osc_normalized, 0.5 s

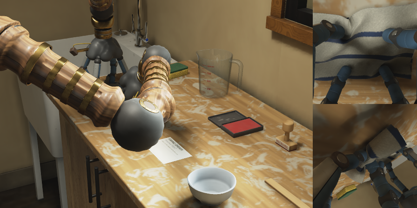R 601 30 934, 1 67 -74, 0 74 67, 0, tips 0 -7 180, 116 0 177, 1 12 181, -116 0 177. L 597 230 925, 0 0 -100, -71 71 0, 85, tips 0 52 179, 58 0 182, 0 -52 179, -54 0 180. Camera -23 -1371 1635, 41 81 -42, 89 -46 -1

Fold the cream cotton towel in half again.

[0.000, 0.000, 0.000, 0.000, 0.000, 0.000, 1.00, 0.000, 0.000, 0.000, 0.000, 0.000, 0.000, 0.000, 0.000, 0.000, 0.000, 0.000, 0.000, 0.002, -0.004, 0.088, 0.000, 0.000, 0.000, 0.14, 0.000, 0.000, 0.000, -0.028, 0.000, -0.014, 0.000, 0.000, 0.000, 0.009, 0.000, -0.005]
